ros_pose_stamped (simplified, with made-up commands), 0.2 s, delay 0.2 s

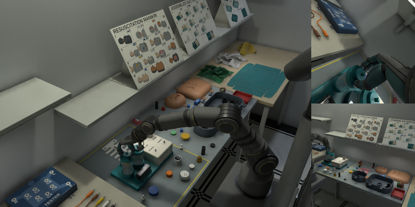R 568 230 151, 1 4 -100, 97 26 2, 28, tips 10 17 104, 20 58 104, 5 58 105. Base. Camera -68 885 1018, 49 -68 -55, -81 -58 0
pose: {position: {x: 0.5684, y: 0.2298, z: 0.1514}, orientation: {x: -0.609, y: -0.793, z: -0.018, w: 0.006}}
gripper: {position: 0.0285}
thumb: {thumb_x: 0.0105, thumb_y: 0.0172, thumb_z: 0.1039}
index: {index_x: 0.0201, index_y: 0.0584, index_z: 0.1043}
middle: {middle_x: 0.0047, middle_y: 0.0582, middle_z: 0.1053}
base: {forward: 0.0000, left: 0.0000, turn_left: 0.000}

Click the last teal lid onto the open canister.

pose: {position: {x: 0.5664, y: 0.2305, z: 0.1502}, orientation: {x: -0.608, y: -0.794, z: -0.010, w: 0.007}}
gripper: {position: 0.0137}
thumb: {thumb_x: 0.0136, thumb_y: 0.0349, thumb_z: 0.1000}
index: {index_x: 0.0190, index_y: 0.0508, index_z: 0.1032}
middle: {middle_x: 0.0047, middle_y: 0.0497, middle_z: 0.1023}
base: {forward: -0.0001, left: 0.0000, turn_left: 0.000}
